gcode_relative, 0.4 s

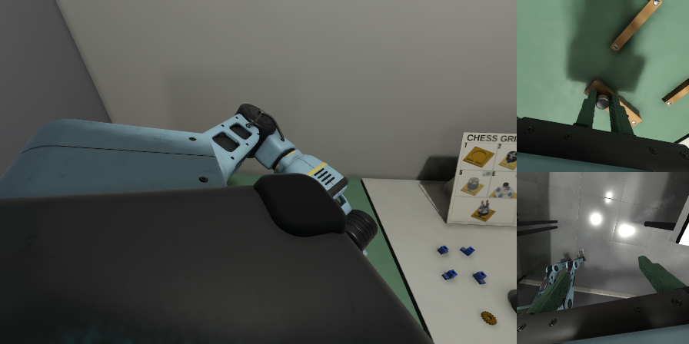R 350 -508 434, 0 0 -100, 0 -100 0, 110. L 351 267 31, 0 1 -100, 99 10 1, 22. Base. Head 70 40. Camera 79 80 623, 26 72 -64, 94 -34 0

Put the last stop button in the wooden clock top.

T2 G91 G1 X0.0 Y0.0 Z2.3 A0.0 B0.0 C0.0 S0.1
